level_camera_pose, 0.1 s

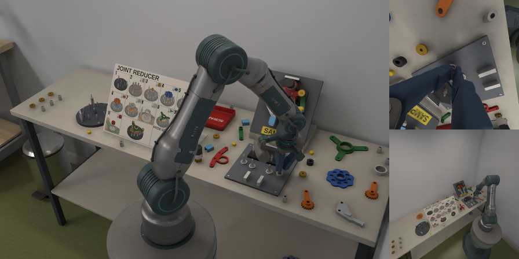R 260 1009 1129, -4 99 16, -97 0 -25, 6. Base. Camera 1911, -3 59 81, 100 5 0
R565752532496599516403500475006 B500500500

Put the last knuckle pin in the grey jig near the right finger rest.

R565753532496599516403500475000
